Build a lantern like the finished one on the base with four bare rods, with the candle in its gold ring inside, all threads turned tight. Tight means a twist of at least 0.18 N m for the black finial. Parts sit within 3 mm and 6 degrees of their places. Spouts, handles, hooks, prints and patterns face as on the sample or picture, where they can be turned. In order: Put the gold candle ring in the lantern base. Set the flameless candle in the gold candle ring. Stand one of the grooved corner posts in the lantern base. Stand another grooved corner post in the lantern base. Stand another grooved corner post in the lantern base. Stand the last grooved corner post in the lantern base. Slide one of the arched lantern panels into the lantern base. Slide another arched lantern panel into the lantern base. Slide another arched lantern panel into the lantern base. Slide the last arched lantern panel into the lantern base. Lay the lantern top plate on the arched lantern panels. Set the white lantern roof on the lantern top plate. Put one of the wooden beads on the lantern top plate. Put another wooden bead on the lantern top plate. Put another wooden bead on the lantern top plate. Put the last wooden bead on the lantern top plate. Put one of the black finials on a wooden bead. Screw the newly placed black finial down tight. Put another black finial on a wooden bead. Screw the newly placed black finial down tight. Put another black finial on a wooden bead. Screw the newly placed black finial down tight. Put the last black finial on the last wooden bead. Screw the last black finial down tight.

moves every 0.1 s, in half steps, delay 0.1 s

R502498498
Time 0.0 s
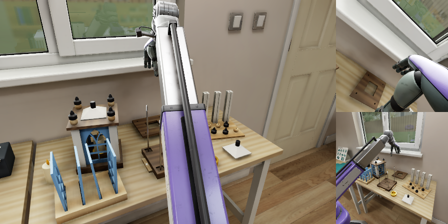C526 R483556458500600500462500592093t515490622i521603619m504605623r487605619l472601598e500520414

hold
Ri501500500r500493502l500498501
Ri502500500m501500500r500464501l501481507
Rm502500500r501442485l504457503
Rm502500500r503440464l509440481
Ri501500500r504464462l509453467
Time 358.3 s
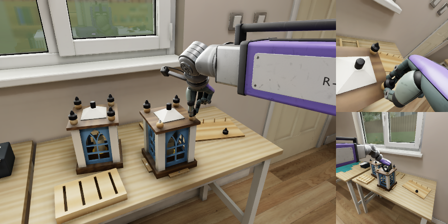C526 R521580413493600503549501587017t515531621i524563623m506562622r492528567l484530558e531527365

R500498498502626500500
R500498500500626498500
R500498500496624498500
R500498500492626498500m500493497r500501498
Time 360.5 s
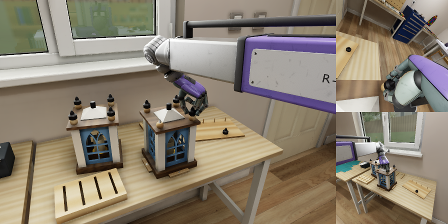C526 R520580414501600507600500492023t514527622i524565623m506565623r492529564l483531557e507527391

R506498498504382502500t500498499i500502499
R504498498502378500500t501500500i500503500m500503500r500500503l500500502
R504498498500378498500r499501506l500500508
R504498500500378498500l499500510
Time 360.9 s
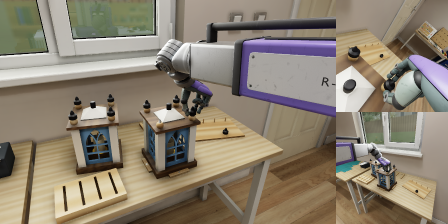C526 R521580414495600504568500573029t515525622i524569623m506570622r492529568l483531559e523527369

R502498500498380498500l500500505
R502498500498380496500r500501503l500500505
R502498500500382494500r500501503l501500505
R502498500504384494500r500501503
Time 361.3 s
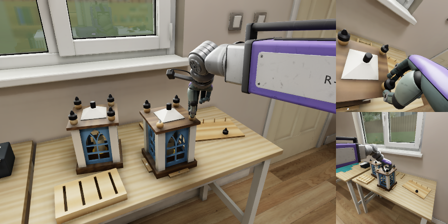C526 R520580413498600499493501600029t515525622i524570623m507570622r492530574l482531567e540527365

R502496502504384494500r500501503
R502496502506384494500r500501503l500501502
R502496500506382496500
R502498498506382498500l500501501
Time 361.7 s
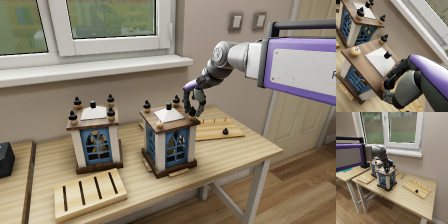C526 R521580413504600503424501566029t515526622i524570623m506570622r492532578l482531570e552526374

R502498500506378500500l500501501
R502498500504378502500
R502498500502378502500
R502498500500378502500
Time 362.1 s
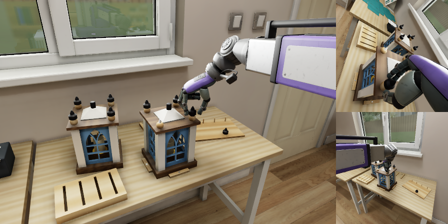C526 R521580413501600509400501499029t515526622i524570623m506570622r492532578l482532570e556527387

R502498500498378502500
R502498502496378500500
R502496502496378496500
R502496502494382494500
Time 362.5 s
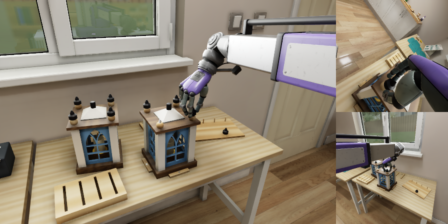C526 R521580414494600507433501426029t515526622i524570623m506570622r492532578l482532570e550527407

R502496500494416496500
R500496500496460498500
hold
hold
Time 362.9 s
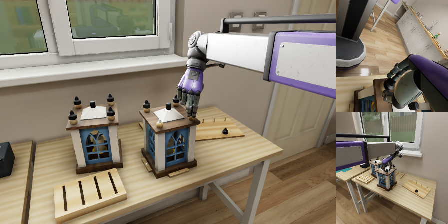C526 R521580414494600502475500403029t515526622i524570623m506570622r492532578l482532570e537527417

hold
hold
hold
R502500498
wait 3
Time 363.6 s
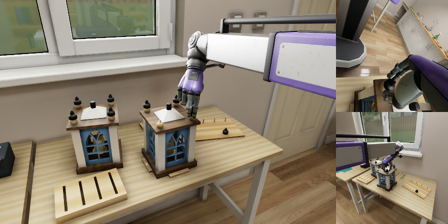C526 R521580414494600502475500403029t515526622i524570623m506570622r492532578l482532570e537527417

Rt500502500i500496500m500498500
Rt500504500i500494500m500496500
Rt500504500i500494499
R502498498500502500500t500504500i500494499m500496500
R502498498500504500500t500499500i500499500m500496500
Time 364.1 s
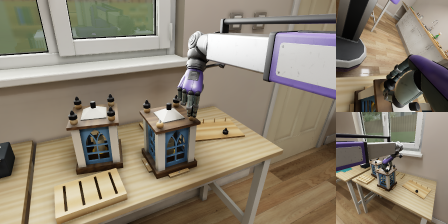C526 R521580414494600502474500403021t515529622i524564623m506566622r492532578l482532570e537527417

R502498498500510500500i499501500m500496500
R502498500500522502500m500496500
R502498500500538502500t501505499i499497499m500499499r500499499
R502498498502564502500t501510498i499494499m500497499r500499496l501500497
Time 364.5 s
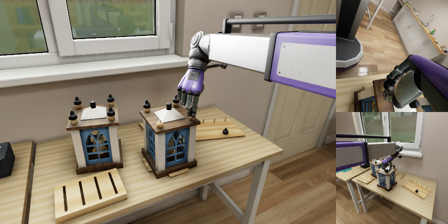C526 R520580414494600502461500408021t515528622i523564623m507564623r492532578l482532570e540527416

R502498498502588504500t501513497i499493499m499495498l502499496
R502498496502608504500t502513496i499493498m499493497r500499496
R502498496502618502500t502515495i499492498m499493497r500499496l502499496
R500498496500622500500t503516495i499491498m500492497r500499496l501499496
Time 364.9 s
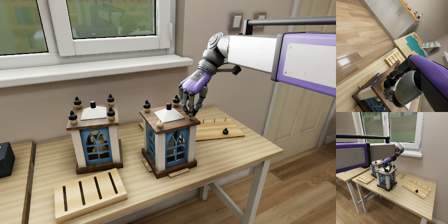C526 R520580414497600507412500453018t514530622i523563623m506563622r492530574l483531566e553527403

R500498498500626500500t503517494m500492497r500499496l501499496
R500498498498626500500r500499496l501499496
R502498498496626502500r500499496
R502498500494622504500r500499496l500500498
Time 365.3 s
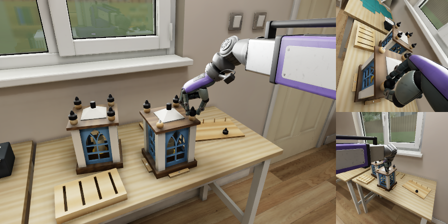C526 R521580414503600504407501537018t514530622i524563623m506563623r492529569l484530560e555527381

R502498500496618506500r500499496
R502498498496616506500
R502498498498614508500r500500496l501501499
R502498498498614508500
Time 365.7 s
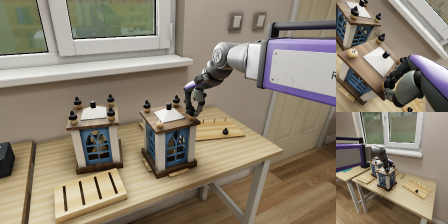C526 R521580413499600499461501592018t514530621i524563623m506563623r492528566l483530558e547527368

R502498498500616508500
R502498498502622506500i498490497r499500497l500501499
R502498498504624504500
R502498498504626502500
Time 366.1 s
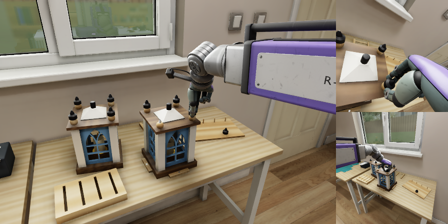C526 R521580413493600502540501592018t514530621i524563623m506563622r492528564l483531556e531527365

R500498498504626502500
R500498498502626500500
R500498498498626498500
R500498500496624498500
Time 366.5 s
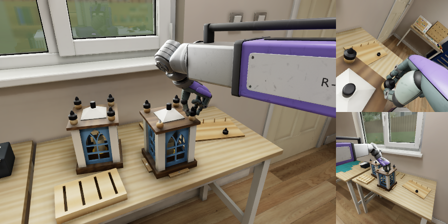C526 R520580413496600508595501530018t515530622i524563623m506563622r492528564l483531556e513528378

R500496500494624498500
R500496500494596498500
R502496500494550498500
hold
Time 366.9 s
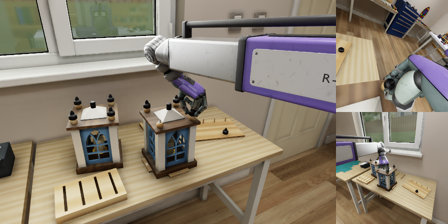C526 R520580413502600506595500468018t515530622i524563623m506563622r492528564l483531556e507528396

Rt503514495i499492498m500494497
Rt502511496i499493498m500495498
hold
Ri499493499
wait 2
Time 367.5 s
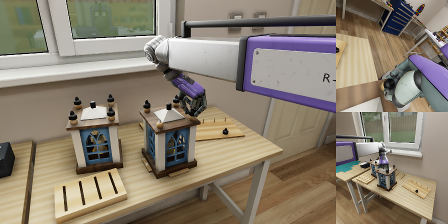C526 R520580413502600505594500467019t515530621i524563623m506563622r492528564l483531556e507528396

R502496500
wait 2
Rt501509498i499495499m500497499
R502496500500498500500t500503500i500499500m500499500r500500499
R502496500502494500500t500499500i500501500m500501500r500500499
R502496498502488500500r499500500
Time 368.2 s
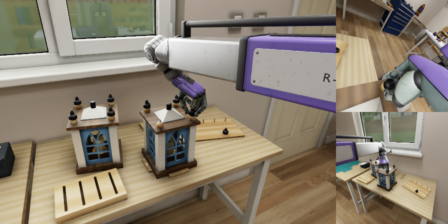C526 R520580414502600505595500468021t514528622i524564623m506564623r492528564l483531556e507528396

R504496498502470500500t500499499i500501500m500501499r499500500
R504498498502450500500i500501500m500501500r500500499
R504498498504420500500t500497500i500503500m500503500r500500499
R504498498504396502500t500497500i500504500m500504500
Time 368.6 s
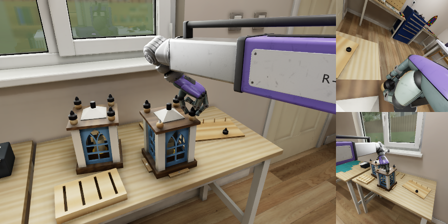C526 R520580414501600507600500492023t515527621i524565623m506565622r492528564l483531556e507527390

R504498498502382502500t500498500
R504498498502378500500i500503499m500502500r500500503l499501504
R504498498500378500500i500502500r500501509l500500505
R504498500500380498500t501500501l500500507
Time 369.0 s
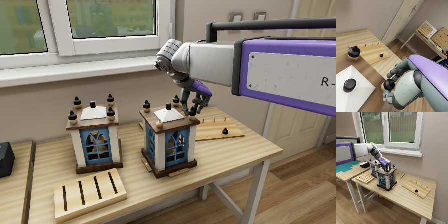C526 R520580414495600505576500565029t514525621i524569623m506569622r492528566l482532558e518527372

R504498500500378496500m500501501r500502508l500501510
R502498500500380496500r499502506l500501509
R502498500500382494500
R502498502502384494500
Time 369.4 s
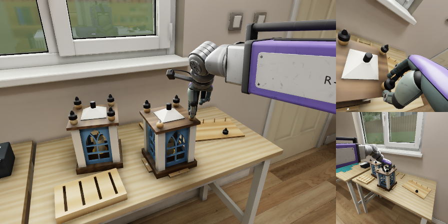C526 R520580413497600499503501600030t515525622i524570623m506570623r491531577l482532569e536527365

R502496502504386494500
R502496500506386494500
R502498500506384496500
R502498500506380498500
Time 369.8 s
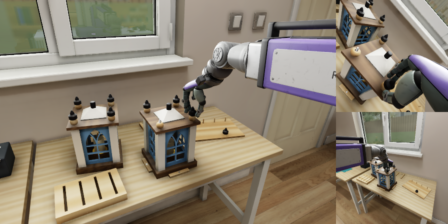C526 R521580413504600502425501566030t515525622i524570623m506570623r491531578l482532570e552526374

R502498500506378500500
R502496500504376502500
R502498500502378502500
R502498500500378502500
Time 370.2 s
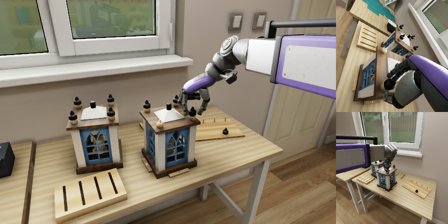C526 R521580413500600509401501489030t515525622i524570623m506570623r491531578l482532570e556527392

R504498500498378502500
R504498502496378500500
R502498502496378498500
R500496502496382496500
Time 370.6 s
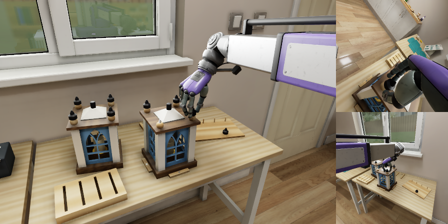C526 R521580414494600506441501419030t515525622i524570623m506570623r491531578l482532570e546527412

R500496500496416496500
R500496500496460496500
hold
hold
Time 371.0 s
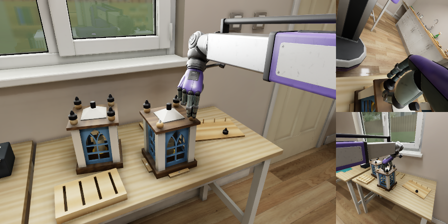C526 R521580414494600502475501403030t515525622i524570623m506570623r491531578l482532570e537527417

hold
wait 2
R502500498
hold
hold
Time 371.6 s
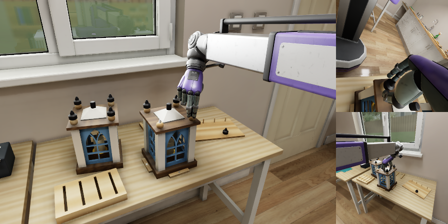C526 R521580414495600502475500403030t515525622i524570623m506570623r491531578l482532570e536527417

hold
Rt500503500i500494500m500496500
Rt500506500i500492500m500494500
Ri500492499m500494500
R502498500500502500500t500502500i499493499m500494500
R502498500500504502500t500500499i499499500m500494500
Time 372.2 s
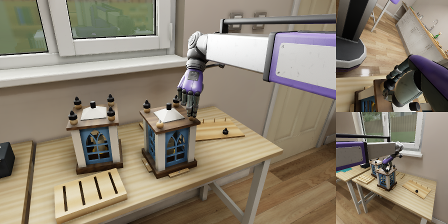C526 R521580414495600502474500403021t515528623i524563623m506564623r491531578l482532570e536527417

R502498500500510502500t500505499i499498500m500498499
R502498500500522502500t501513496i499495499m500495497r500499497l501500499
R502498500502538502500t502519494i499491498m499492496r501499496l501499496
R502498498502564502500t502519493i498490497m499490495l502499496
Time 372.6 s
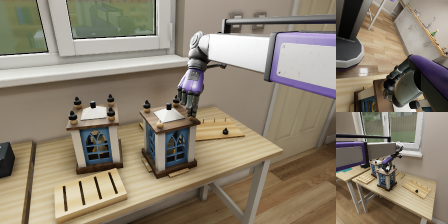C526 R520580414494600502464500407019t515530622i524563623m507563623r491531577l482532569e540527416

R502498496502588502500i498489497m499489495r500499496l502500496
R502498496502608502500m500490496r500499496l502500496
R502498498502618502500r500499496l501499496
R500498498500622502500r500499496l500499496
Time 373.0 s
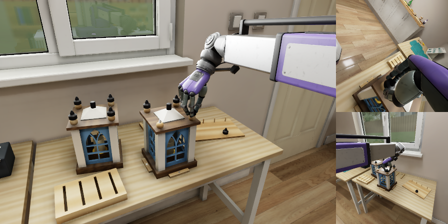C526 R521580414496600507417501445018t515530622i524563623m506563623r492530572l484531563e553527403

R500498498500626500500t502519493i498490498r500499496l500499497
R500498498498626500500r500499496l500500497
R502498500496624502500m499490496r500499496
R502498500494622504500
